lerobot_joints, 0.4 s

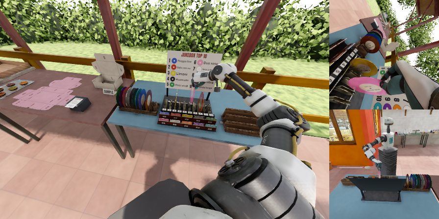R joints 14 76 88 93 -51 -57, 515 -569 269, 43 -23 -87, 71 68 17, 0, tips 15 43 124, 17 53 125, 7 45 63, -10 43 56, -22 42 51. Torso joints 355. Base. Head -32 43. Camera 76 -50 680, 60 -38 -70, -52 -85 1
{"j1.pos": 14.5, "j2.pos": 75.7, "j3.pos": 88.2, "j4.pos": 93.4, "j5.pos": -51.3, "j6.pos": -57.3, "grip.pos": 0, "thumb_x.pos": 14.9, "thumb_y.pos": 42.7, "thumb_z.pos": 123.5, "index_x.pos": 17.0, "index_y.pos": 52.9, "index_z.pos": 125.2, "middle_x.pos": 6.7, "middle_y.pos": 45.4, "middle_z.pos": 62.8, "ring_x.pos": -9.9, "ring_y.pos": 43.0, "ring_z.pos": 56.2, "little_x.pos": -21.7, "little_y.pos": 41.6, "little_z.pos": 51.0, "t1.pos": 355.4, "forward.pos": 0.0, "left.pos": 0.0, "turn_left.pos": 0.0, "pan.pos": -31.5, "tilt.pos": 43.0}

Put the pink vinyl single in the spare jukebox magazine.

{"j1.pos": 11.9, "j2.pos": 73.7, "j3.pos": 87.0, "j4.pos": 93.2, "j5.pos": -48.9, "j6.pos": -60.0, "grip.pos": 0, "thumb_x.pos": 20.9, "thumb_y.pos": 68.7, "thumb_z.pos": 110.5, "index_x.pos": 21.3, "index_y.pos": 27.4, "index_z.pos": 111.8, "middle_x.pos": 6.7, "middle_y.pos": 45.5, "middle_z.pos": 62.8, "ring_x.pos": -10.1, "ring_y.pos": 42.9, "ring_z.pos": 55.9, "little_x.pos": -21.0, "little_y.pos": 40.7, "little_z.pos": 51.7, "t1.pos": 355.4, "forward.pos": 0.1, "left.pos": 0.0, "turn_left.pos": 0.0, "pan.pos": -31.5, "tilt.pos": 43.0}
